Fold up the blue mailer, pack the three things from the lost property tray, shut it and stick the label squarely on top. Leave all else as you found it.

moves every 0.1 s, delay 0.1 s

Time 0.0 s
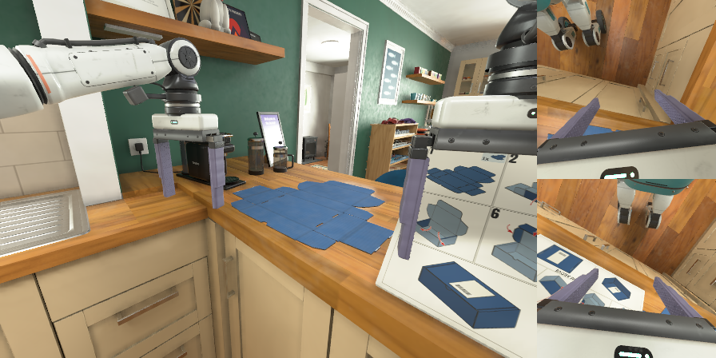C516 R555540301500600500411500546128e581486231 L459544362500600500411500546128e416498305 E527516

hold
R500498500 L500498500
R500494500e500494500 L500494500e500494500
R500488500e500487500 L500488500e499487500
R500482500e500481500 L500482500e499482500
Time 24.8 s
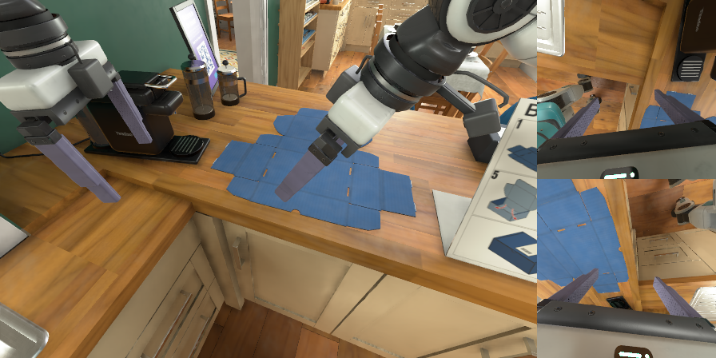C545 R514564320467591526437500422128e606527287 L439565323507600506501494600128e379516272 E500545

B505500443
B504500447
B504499453
B504499459
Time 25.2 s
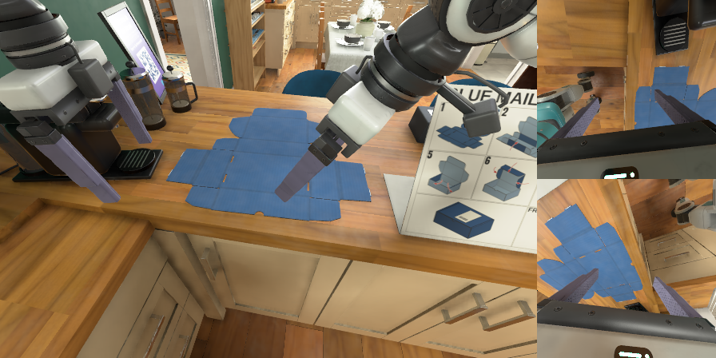C545 R515564320467591526437500422128e606527286 L439565323507600506501494600128e379516272 E500545

R499500500 L499500500 B503500465
B502500472
B502500479
B502500485
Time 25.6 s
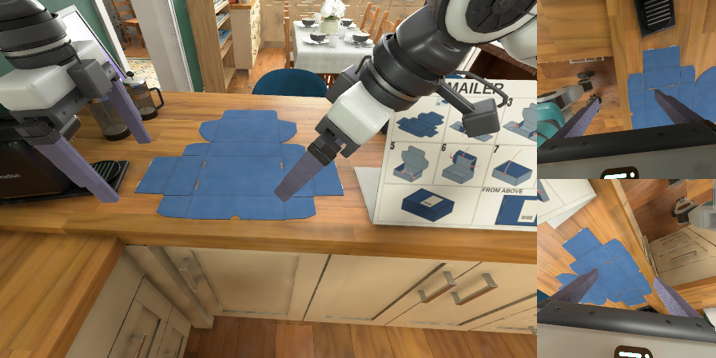C545 R514564320467591526437500422128e606527287 L439565323507600506501494600128e379516272 E500545

R500500501 L500500500 B501500491
hold
hold
hold
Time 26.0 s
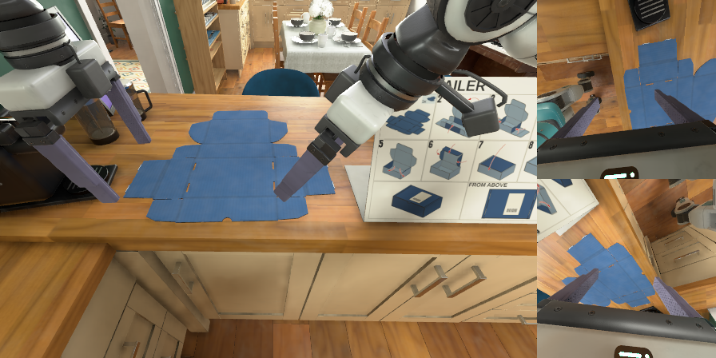C545 R514564320467591526437500422128e606527287 L439565323507600506501494600128e379516272 E500545

hold
R494513518500500500460 L501514516499500499460
R487526536500499500460 L501527531498499497460
R484533544500499500460 L500534539498499496460
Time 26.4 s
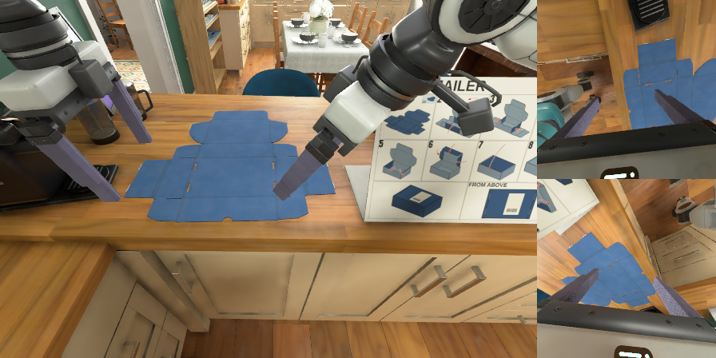C545 R513566324467591527437500422128e604528288 L439566326508600506501494600128e379517274 E500545

R484532544500500500469 L501532539499499496500
R485530542501500500500 L501531537499499497500
R485530543 L501531537499499497460e517511519
R485532543501499501500 L501532537500499497467e517511517
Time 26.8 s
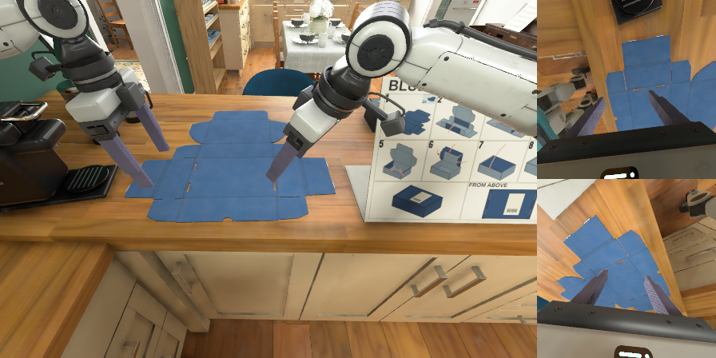C545 R507580342468591525438500422084e595535294 L439581342513599502499499600090e385524282 E500545

R485533540 L501533535500500497500
R489539529e482516506 L501538525500500498500
R494542517 L501541514
R498532508 L500531505
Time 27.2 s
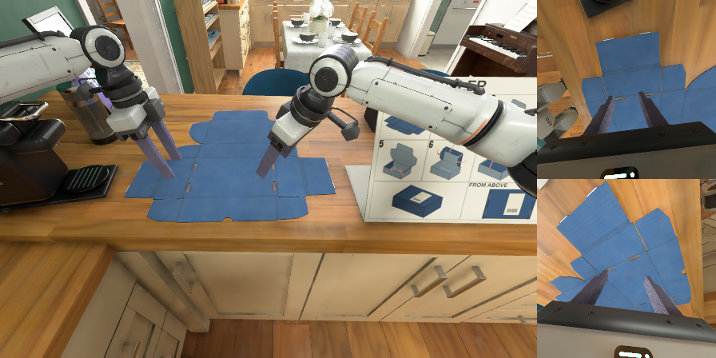C545 R501595358467591525439499421084e585542299 L440596355517599499499501600057e393530289 E500545

R499518502 L500518502
R500510500 L500509501
R501507498 L500507499
R502506493 L500506493
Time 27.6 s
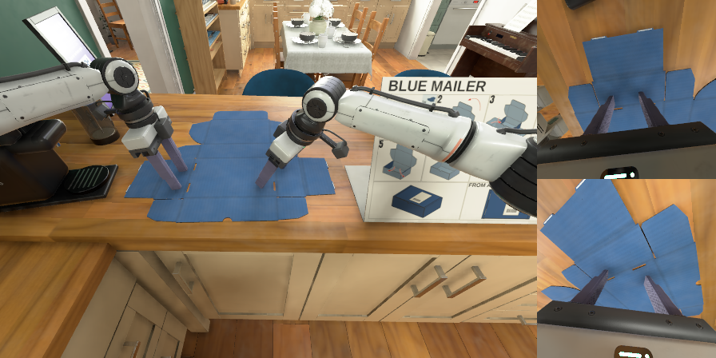C545 R500605360467591526438500421084e584547299 L440605357517599500498500600057e394534290 E500545

R502506486 L500506486499499500500
R501506477499499499500 L500506476
R501506470 L501506468499499500500e479497482
R501506467499498499500e512501495 L500506465
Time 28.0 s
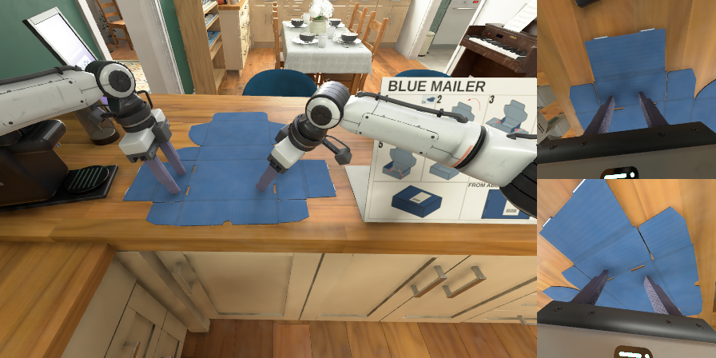C545 R500605355466590527438500421084e587548297 L440605352517599501498499600056e390534287 E500545

R501506467e511498495 L501506465
R500506467 L500506466499499500500
R500506468498498498500 L500506466
R501506473 L500506471
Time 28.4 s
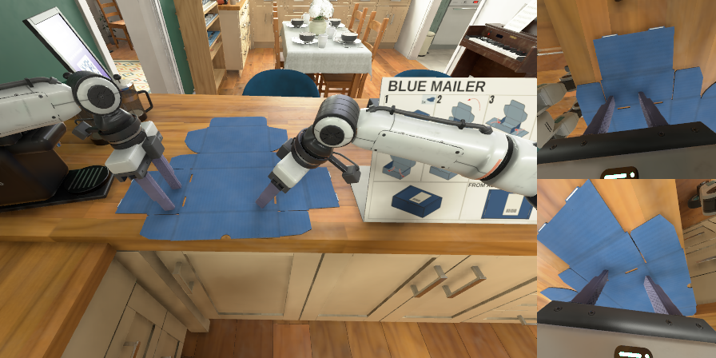C545 R501605343465590527439500421084e593548295 L440605339517599502496499600056e382532279 E500545

R500505480 L501505479498499499500
R500499488 L500499487
R497493497499499499500 L502493491499500500500
R485490514 L513490485502500503500
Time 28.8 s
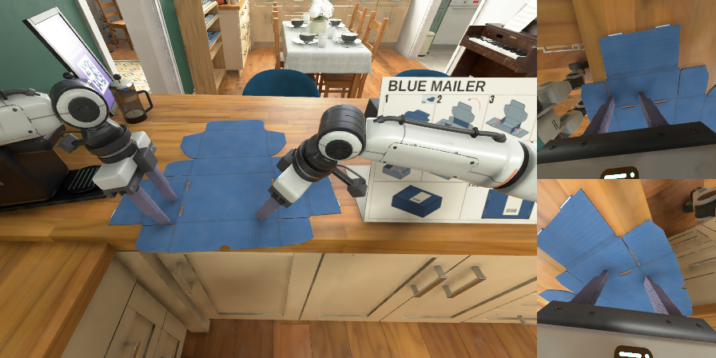C545 R501604334466590525440500420084e595548294 L440605330517598501495500600057e377532275 E500545

R474491528 L525491474504500506500
R468493533 L529494469505500507500
R468495533 L530495468505499507500
R472501529501501500500 L530494468504499507500
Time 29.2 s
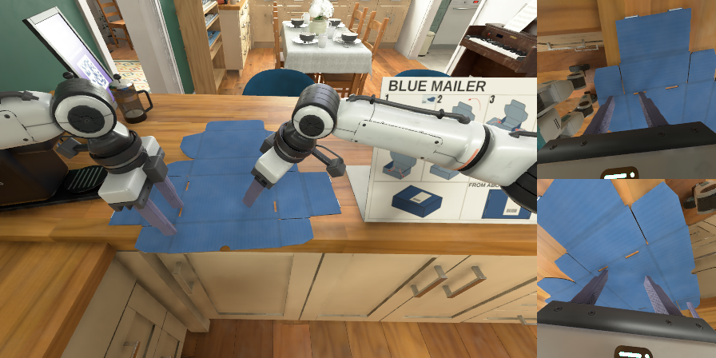C545 R491601344466591524441500419084e583546299 L449601320510599506495494600057e379530276 E500545

R479507523 L530496470504500507500
R488507514e485498503 L532504477505500505500
Re496498501 L531511484505500503500
L520509491503500501500
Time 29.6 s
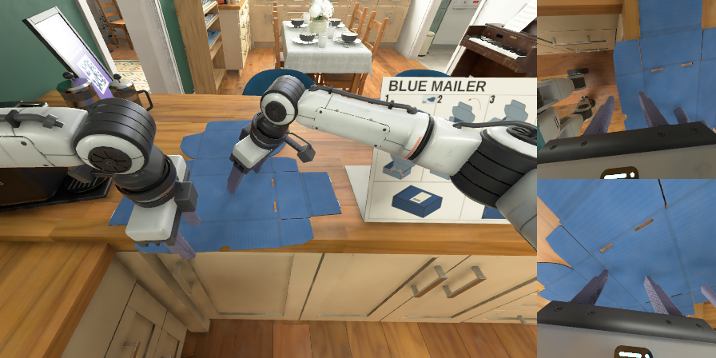C545 R482603354466591525440500420084e571545302 L462601308500599515496485599057e389526285 E500545

L507503497
hold
hold
R499502507500499500500 L501501507
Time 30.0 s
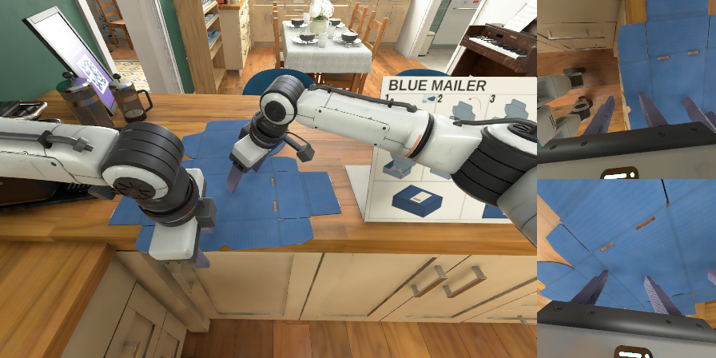C545 R482602354466591525440500420084e571545302 L467603306499598517496483598057e394526289 E500545

R498504512 L500503513500499500500
R498507509500499500500 L500505511e503499502
R500510503 L500507506
R503515498 L500508504
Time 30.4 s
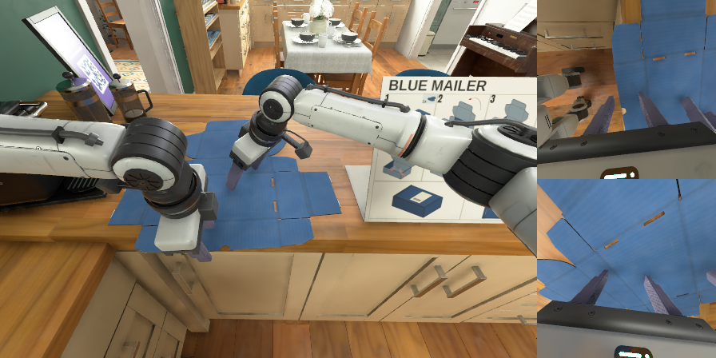C545 R481604357466591525441500419084e569546302 L467604309499599517495483598057e394527289 E500545

R506521496 L499508505
R506523495 L499505509
R506524495 L499501511
L500496508501500500500
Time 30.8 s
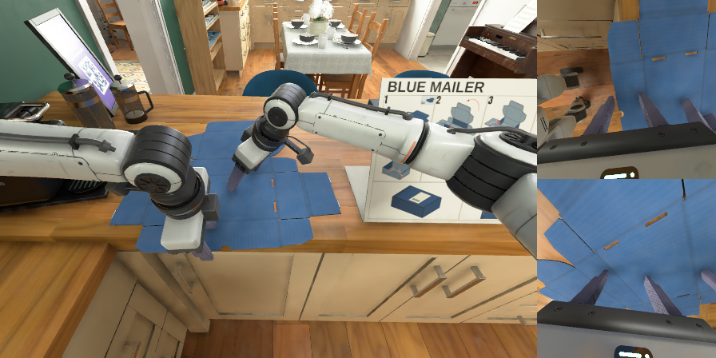C545 R481605358463589527441500419084e571548302 L467607312499598517495482598057e395528291 E500545

L500490506502499500500
L500485507505499500500
L500483509507500500500
L500481513507501498500
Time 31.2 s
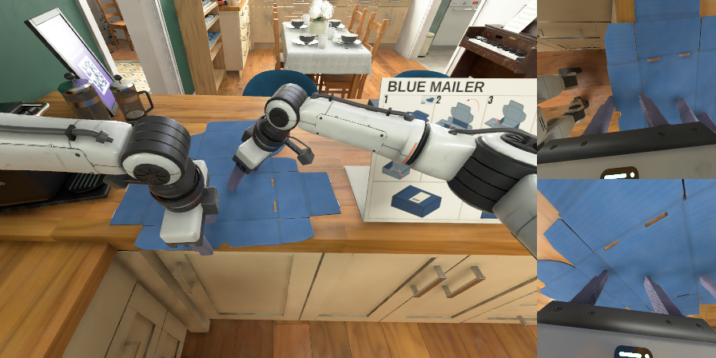C544 R481605358462589527441500419084e571548302 L467604314499598520494480598057e394527290 E500545

L500480516505501496500
L499481521501501492500
R506524495 L499485526496502488492
L498490530493502485500
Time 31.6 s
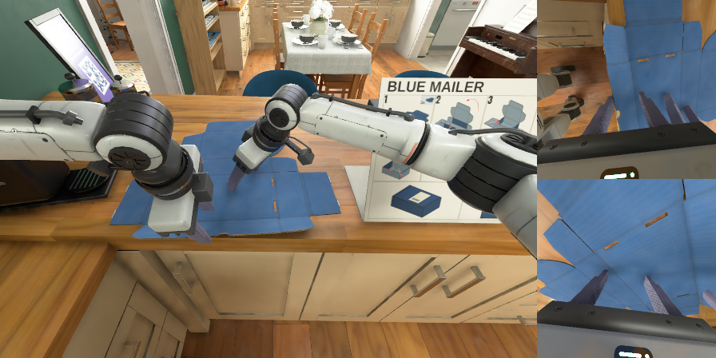C544 R481605359462588528441500419084e571548302 L467596317505597523495477597058e390525287 E500545

L498496530492502485487
L498500529493502485500
L498503529495501486500
L497507529498501492500e499508500
